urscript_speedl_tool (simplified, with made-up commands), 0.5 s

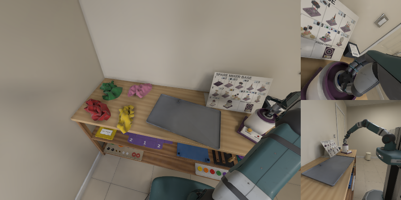R 774 589 463, 0 100 1, 80 -1 60, 29, tips 15 24 124, 24 68 125, 6 67 125. Base. Camera 780, 0 71 70, 100 0 0

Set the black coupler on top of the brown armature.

speedl(in_tool([-0.001, 0.002, 0.005, 0.00, 0.00, 0.00]), a=5)
rq_move(218)
set_thumb([0.000, 0.000, 0.000])
set_index([0.000, 0.000, 0.000])
set_middle([0.000, 0.000, 0.000])
set_base([0.000, 0.000, 0.000])
